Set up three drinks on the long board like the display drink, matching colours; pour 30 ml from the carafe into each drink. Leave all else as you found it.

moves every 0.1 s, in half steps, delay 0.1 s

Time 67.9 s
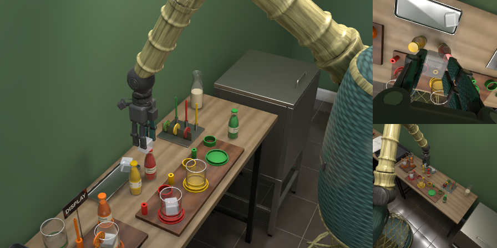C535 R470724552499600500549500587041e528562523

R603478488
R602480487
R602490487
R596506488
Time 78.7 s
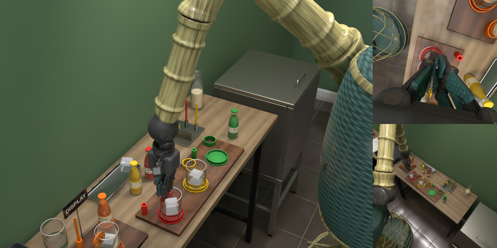C535 R484738504500600500413500549004e524567514

R499532498
R500530500
R502524499
R502512499
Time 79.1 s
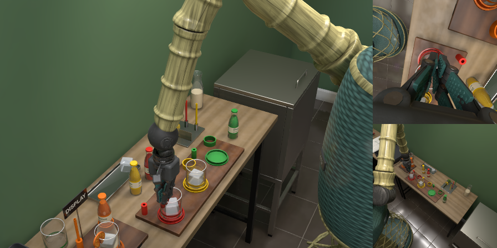C535 R484744504500600500413500549004e520572513

R502504499
hold
hold
R500500500500500500512
hold
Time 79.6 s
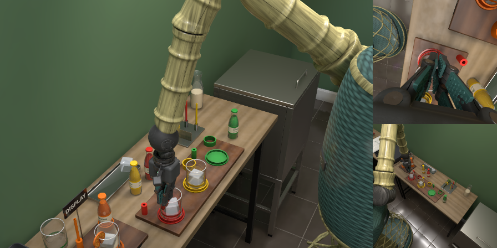C535 R484744503500600500413500549004e520572513

hold
hold
R500486500
R500464500
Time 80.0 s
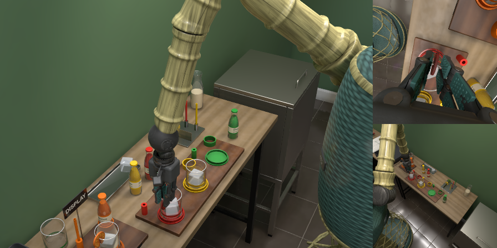C535 R484744504500600500413500549018e520572513

R496438498
R484416494
R462412490500506500540
R433426483501518497540
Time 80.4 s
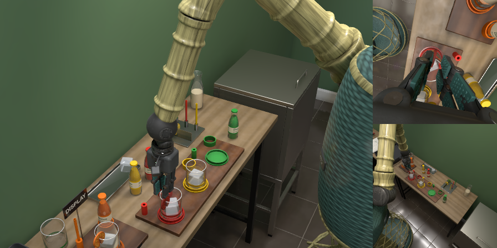C535 R481730503499600500413499549018e529561516

R414452476502526496540
R400470474501528497540e485520467
R399484472501526497531e475534466
R399486472502526499500e470540467
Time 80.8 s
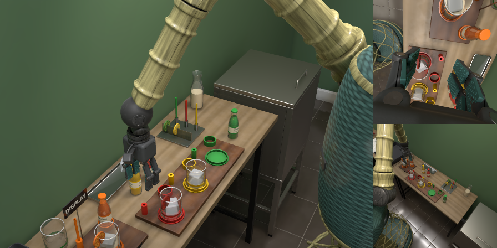C535 R462720498502600501424501565076e527564510

R397486473502526499500e468544466
R397486473502524499500e466546468
R399486472502526499500
R399486472503526501500
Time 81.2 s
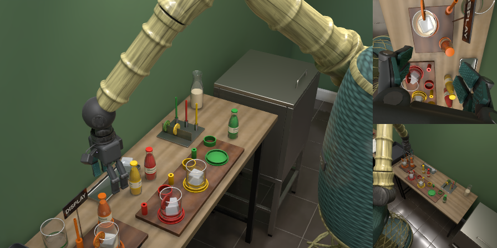C535 R440717492504600502437501578088e519575503

R397486473503526501500
R399486472500524500500e457568500
R397490473500526500500e454578507
R398496477502528499500e455590494
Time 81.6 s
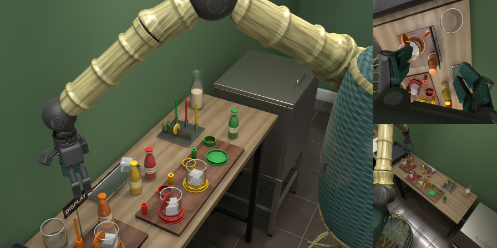C535 R417713485506600502454501589088e510590501

R413516479503524501500
R437544482501514502500
R466566489499506503500
R487572499
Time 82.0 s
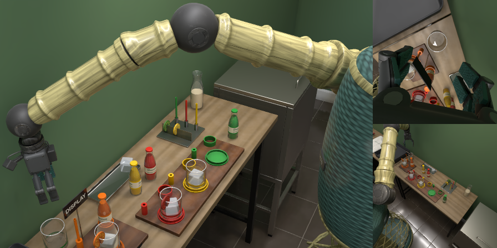C535 R401719481508600502467500595088e502610498

R499572503
R503568501
R502566499
R500566500
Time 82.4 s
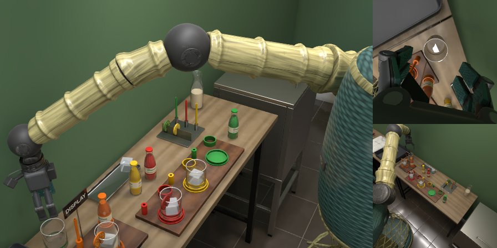C535 R400734481507600502468500595088e499619498

R498562501
R501556502
R503540501
hold
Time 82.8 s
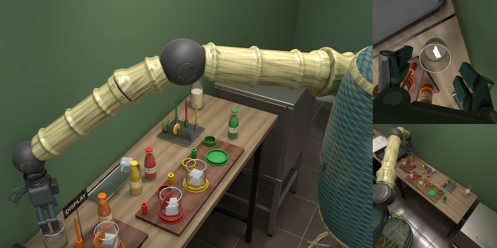C535 R400748481507600502468500595088e497628499

R500502500
hold
hold
hold
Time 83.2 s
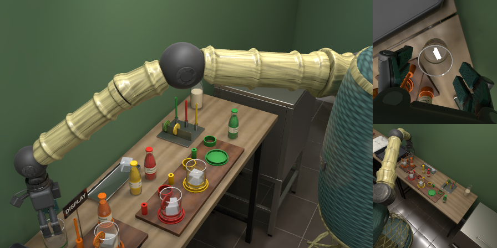C535 R400749481506600502468500595088e497628498

R499520498
R497540499
R499552498502500499500
R500550500
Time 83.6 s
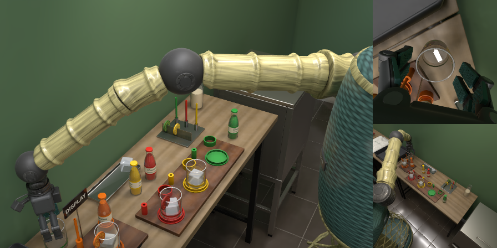C535 R399756481507600502468500595088e496635498

R502532499
R500512500
hold
hold
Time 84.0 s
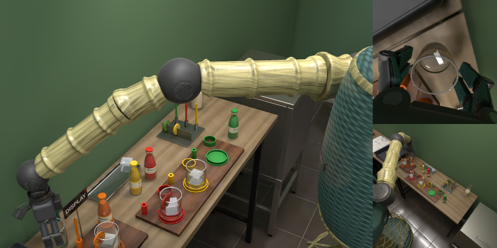C535 R400760481507600503468500595088e496639498

R500500500500500500476
hold
R502500499
hold
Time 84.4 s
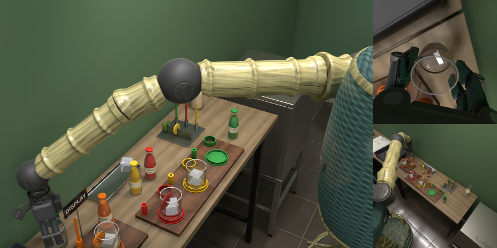C535 R399760481507600503468500595070e496639498

hold
hold
R500474500500500500490
R500446500
R500414500
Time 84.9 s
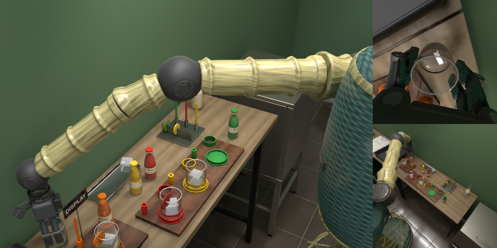C535 R399755481506600503468500595069e496634498

R503396498
R500386500
R500388500
R500390500
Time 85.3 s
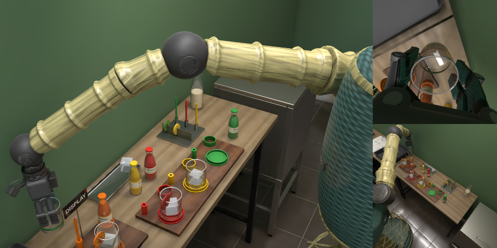C535 R400732481506600503468500595069e500617498

R500388500
R506390506
R517394515
R541414532500502500500
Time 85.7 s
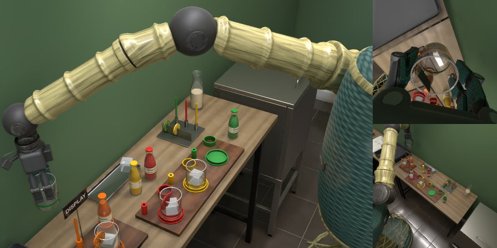C535 R401709482506600503468500595069e505601499

R565442550
R578478561499502498500
R582500568
R584516567501504497500
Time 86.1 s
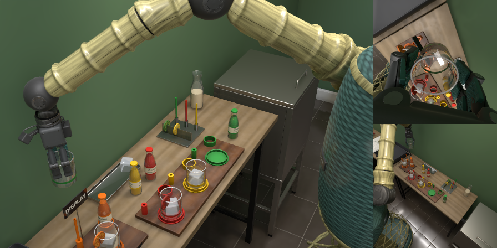C535 R417703495506600502469500595069e514581506

R585516568
R586516567
R585514565500502500500
R585516568500504500500e532458529
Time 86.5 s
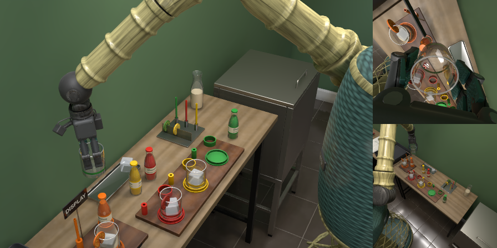C535 R435707509506600502471500596069e522569513

R583516569
R584516567501502497500
R585516565501502497500
R586516567502504499500
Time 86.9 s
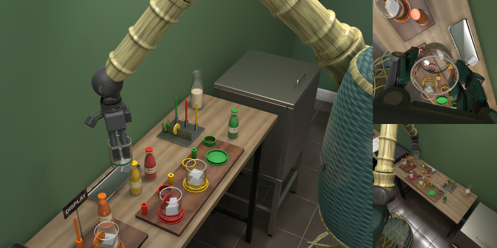C535 R454711524507600502473500596069e528562521

R585516568
R584514567500502500500
R584516567
R584516567501502497500
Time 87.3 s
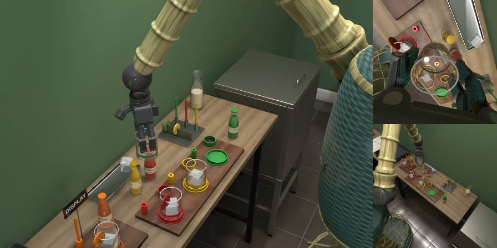C535 R472714539506600501475500597069e534556531

R584516567501504497500
R584516567
R586516567500502500500
R586516567502504499500
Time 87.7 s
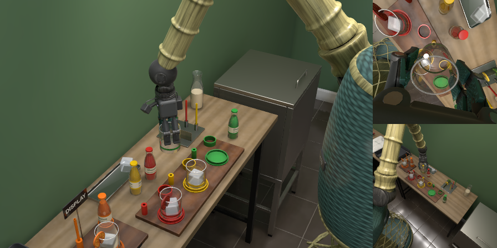C535 R491718554506600501477501597069e539553543

R585516568502504499500
R584516567
R584516564502502499500
R585518565502504499500
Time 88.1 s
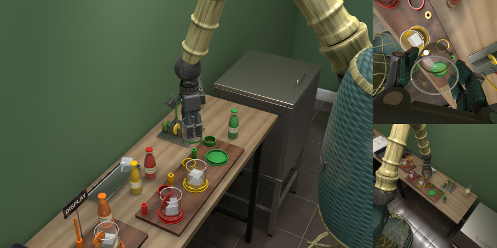C535 R509722568507600501479500598069e544552554

R583524565
R574542559
R562564549502502499500
R541584535
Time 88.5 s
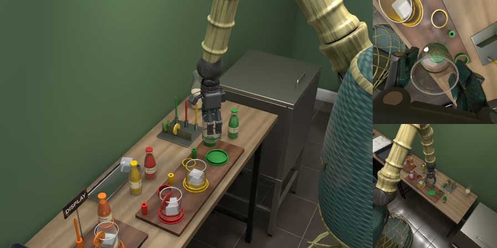C535 R526732581507600501481500598069e544557567

R521592517
R509580506
R503558501
R501528497
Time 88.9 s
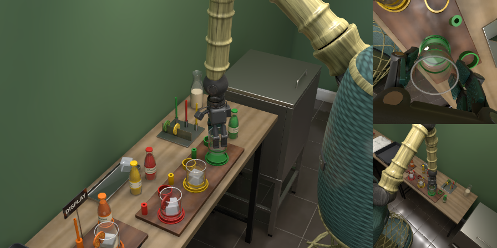C535 R528749584507600502481500598069e533572573

hold
hold
hold
R500508500
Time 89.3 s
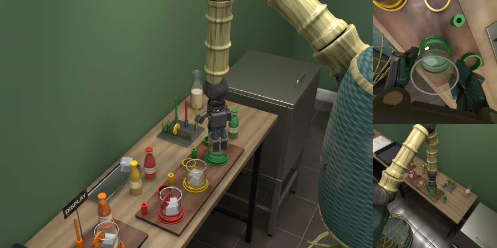C535 R528750584507600502481500598069e532573573

R500518500
R500522500
R499518498
hold
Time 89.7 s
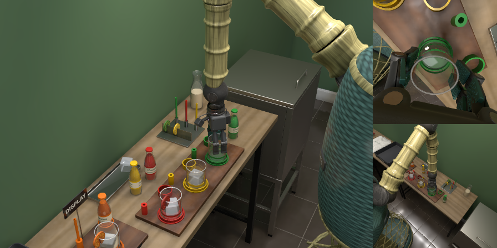C535 R528755584507600502481500598069e529577574

R502500499
hold
hold
R500500500500500500519
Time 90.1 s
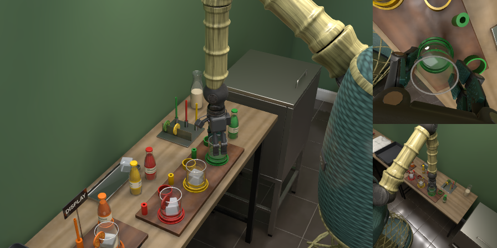C535 R528755584507600502481500598069e529577575

hold
hold
hold
R500496500
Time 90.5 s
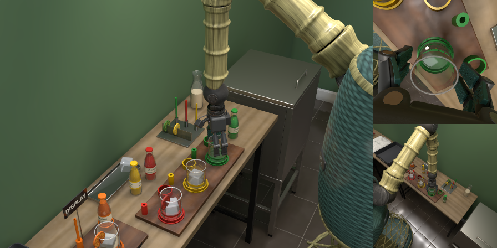C535 R528755584507600502481500598088e529578575

R499474498
R499448498
R495420496
R484406494500500500470
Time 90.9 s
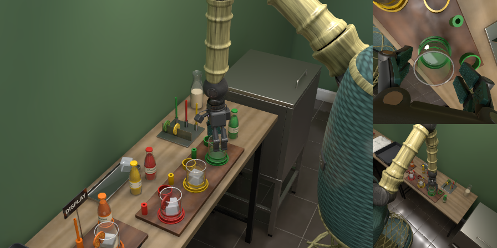C535 R528745584507600502481500598088e536568572

R453416491499504503500
R420442489499510503500
R398472485498512504500
R389494483499512506500
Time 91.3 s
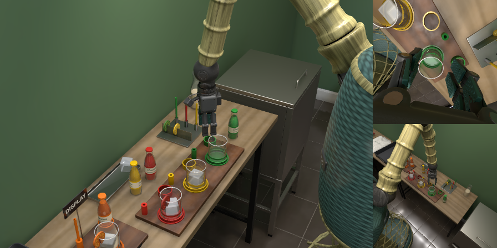C535 R513732581504600501487500599058e542559566

R389502483500510507500
R393502481500510507500
R391502482500512507500
R389502483500512507500
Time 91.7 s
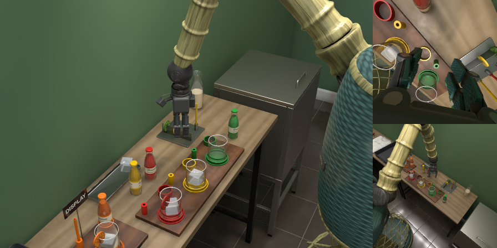C535 R489732578500600501495499600058e534564561

R389502483500510507500
R389502483500510507500e460532474
R394504482498510508500e460536474
R394508482498512508500e460540476
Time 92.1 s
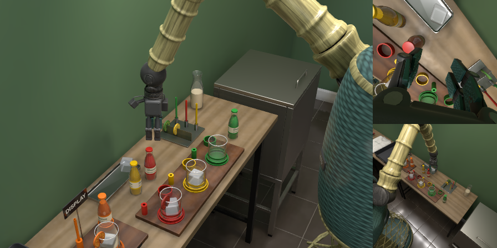C535 R465733574496600501503500600058e525571555

R401526485500512507500
R409550487500510507500
R436576490501506504500
R465590495
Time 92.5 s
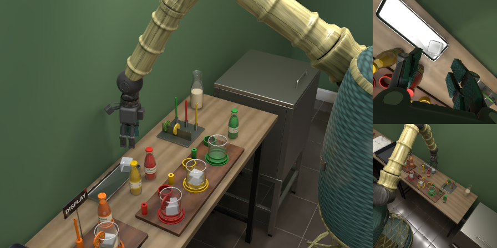C535 R446743571493600501511500599058e514585551

R487582499
R498560501
R503532501
hold
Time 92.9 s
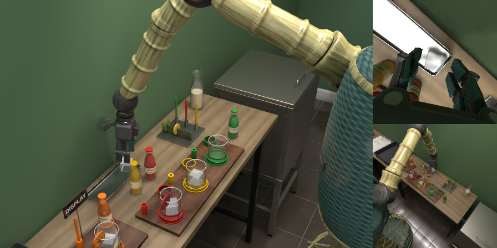C535 R444756571492600501511500599058e509596552

hold
hold
R501510502
R502522503
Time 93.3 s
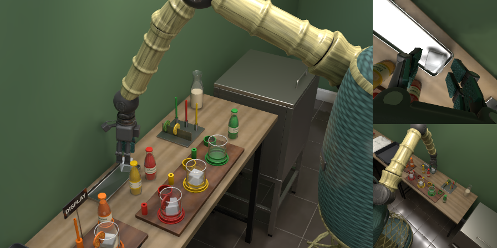C535 R444757571492600501511500599058e509597553

R501528502
R498526501
R500516500
R502508499
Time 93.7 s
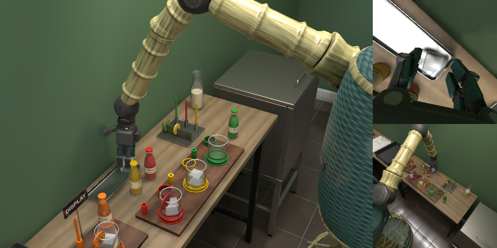C535 R444762571492600501511500599058e507601554

hold
hold
R500500500501500502477
hold
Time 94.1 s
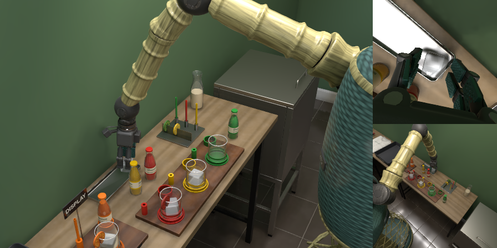C535 R444763571491600501511500599057e507601553

hold
hold
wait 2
R502476499500500500490
R502448499
